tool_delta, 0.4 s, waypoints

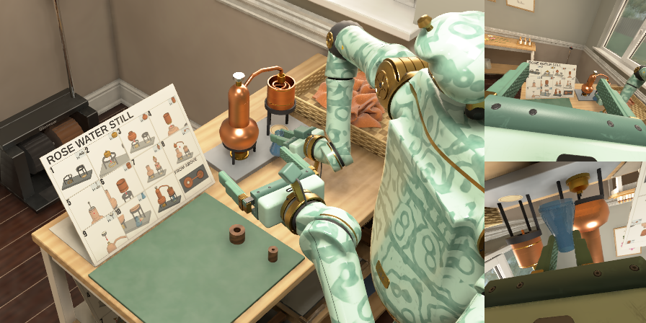R 103 1195 1521, -66 27 70, -73 -2 -68, 25. L 25 775 902, -51 7 85, 86 -2 52, 110. Base. Camera 1319, 0 65 76, 100 0 0

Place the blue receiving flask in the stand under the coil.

R527382546510500503494 L500500500 B500500500
